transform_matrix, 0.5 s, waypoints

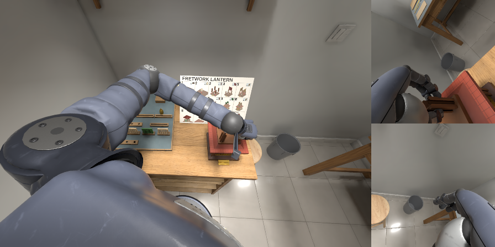R 529 -290 531, 0 0 -100, 100 0 0, 96, tips 15 -12 123, 21 106 124, 4 106 125, -13 107 122, -28 104 102. L 503 11 208, 29 20 -94, -57 82 0, 14, tips 15 -32 124, 24 -61 125, 6 -62 125, -10 -43 56, -22 -42 51. Base. Head 35 56. Camera 108 41 766, 46 32 -83, 58 -82 0
right matrix: 0.000 1.000 0.000 0.529 1.000 0.000 0.000 -0.290 0.000 0.000 -1.000 0.531; gripper: 0.096; thumb: 0.015 -0.012 0.123; index: 0.021 0.106 0.124; middle: 0.004 0.106 0.125; ring: -0.013 0.107 0.122; little: -0.028 0.104 0.102
left matrix: -0.772 -0.566 0.290 0.503 -0.531 0.824 0.198 0.011 -0.351 -0.001 -0.936 0.208; gripper: 0.014; thumb: 0.015 -0.032 0.124; index: 0.024 -0.061 0.125; middle: 0.006 -0.062 0.125; ring: -0.010 -0.043 0.056; little: -0.022 -0.042 0.051
base: 0.000 0.000 0.000
head: 0.613 0.978

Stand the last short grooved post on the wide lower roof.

right matrix: -0.001 1.000 0.000 0.530 1.000 0.001 0.000 -0.289 0.000 0.000 -1.000 0.532
left matrix: -0.769 -0.574 0.281 0.503 -0.540 0.819 0.193 0.011 -0.341 -0.004 -0.940 0.207; gripper: 0.021; thumb: 0.015 -0.028 0.124; index: 0.024 -0.065 0.125; middle: 0.006 -0.066 0.125; little: -0.021 -0.041 0.052
head: 0.610 0.977
